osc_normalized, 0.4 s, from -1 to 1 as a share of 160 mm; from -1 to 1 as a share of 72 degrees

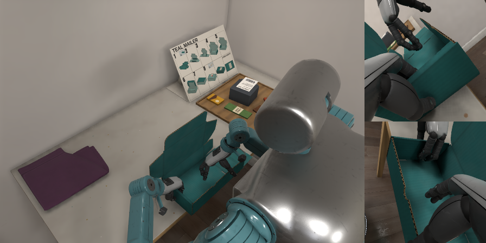R 318 -100 893, -27 -9 -96, 76 59 -26, 96, tips 15 -12 123, 21 106 124, 4 106 126. L 395 65 851, -1 -14 -99, 1 99 -14, 4, tips 14 -40 122, 20 -58 124, 5 -60 123. Base. Camera -54 513 1818, 50 -54 -67, -73 -68 0

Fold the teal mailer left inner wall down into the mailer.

[0.006, 0.018, 0.134, 0.007, -0.008, 0.021, -0.79, -0.001, 0.064, 0.006, -0.002, -0.062, 0.007, 0.000, -0.058, 0.000, 0.000, 0.000, 0.000, 0.000, 0.000, 0.000, 1.00, 0.000, 0.000, 0.000, -0.002, -0.011, 0.011, 0.000, 0.000, 0.000, 0.000, 0.000, 0.000]
